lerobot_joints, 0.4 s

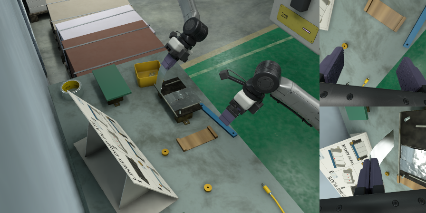R joints 92 31 -103 106 -138 70 -2, 613 -105 1056, 71 0 -71, -71 0 -71, 0. L joints 55 46 -43 112 -115 94 -20, 544 242 1081, 34 -20 -92, -89 -38 -25, 94. Torso joints 386. Base. Camera 1030 737 1806, -29 -63 -72, -90 43 -1
{"right_j1.pos": 92.2, "right_j2.pos": 31.4, "right_j3.pos": -103.5, "right_j4.pos": 105.9, "right_j5.pos": -137.8, "right_j6.pos": 70.0, "right_j7.pos": -2.4, "right_grip.pos": 0, "left_j1.pos": 54.8, "left_j2.pos": 46.2, "left_j3.pos": -42.7, "left_j4.pos": 111.6, "left_j5.pos": -114.6, "left_j6.pos": 94.3, "left_j7.pos": -19.8, "left_grip.pos": 100, "t1.pos": 385.7, "forward.pos": 0.0, "left.pos": 0.0, "turn_left.pos": 0.0}

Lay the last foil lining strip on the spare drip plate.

{"right_j1.pos": 89.1, "right_j2.pos": 32.2, "right_j3.pos": -104.6, "right_j4.pos": 109.3, "right_j5.pos": -142.5, "right_j6.pos": 71.1, "right_j7.pos": 1.0, "right_grip.pos": 0, "left_j1.pos": 54.7, "left_j2.pos": 46.2, "left_j3.pos": -42.7, "left_j4.pos": 111.6, "left_j5.pos": -114.6, "left_j6.pos": 94.3, "left_j7.pos": -19.8, "left_grip.pos": 100, "t1.pos": 385.7, "forward.pos": 0.0, "left.pos": 0.1, "turn_left.pos": 0.0}
